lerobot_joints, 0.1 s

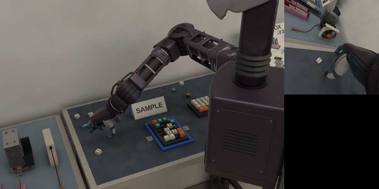R joints 89 47 -112 117 39 -60 83, 499 -122 59, 1 0 -100, 99 11 1, 19, tips 14 17 91, 14 62 92, 6 36 62, -8 34 55, -18 33 50. Torso joints 651. Base. Camera 0 634 758, 36 -78 -52, -92 -39 -4
{"j1.pos": 89.3, "j2.pos": 46.6, "j3.pos": -111.8, "j4.pos": 117.2, "j5.pos": 38.8, "j6.pos": -60.2, "j7.pos": 83.3, "grip.pos": 24, "thumb_x.pos": 14.2, "thumb_y.pos": 17.3, "thumb_z.pos": 90.6, "index_x.pos": 14.1, "index_y.pos": 61.5, "index_z.pos": 91.8, "middle_x.pos": 5.5, "middle_y.pos": 36.3, "middle_z.pos": 62.1, "ring_x.pos": -8.1, "ring_y.pos": 33.5, "ring_z.pos": 55.4, "little_x.pos": -18.2, "little_y.pos": 33.3, "little_z.pos": 50.4, "t1.pos": 650.9, "forward.pos": 0.0, "left.pos": 0.0, "turn_left.pos": 0.0}

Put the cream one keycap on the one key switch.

{"j1.pos": 83.8, "j2.pos": 38.6, "j3.pos": -111.0, "j4.pos": 112.8, "j5.pos": 33.2, "j6.pos": -70.5, "j7.pos": 99.2, "grip.pos": 24, "thumb_x.pos": 14.2, "thumb_y.pos": 17.1, "thumb_z.pos": 90.6, "index_x.pos": 14.1, "index_y.pos": 61.6, "index_z.pos": 91.8, "middle_x.pos": 5.5, "middle_y.pos": 36.2, "middle_z.pos": 61.7, "ring_x.pos": -8.8, "ring_y.pos": 33.6, "ring_z.pos": 55.0, "little_x.pos": -18.0, "little_y.pos": 33.1, "little_z.pos": 50.1, "t1.pos": 651.8, "forward.pos": -0.1, "left.pos": 0.1, "turn_left.pos": 0.0}
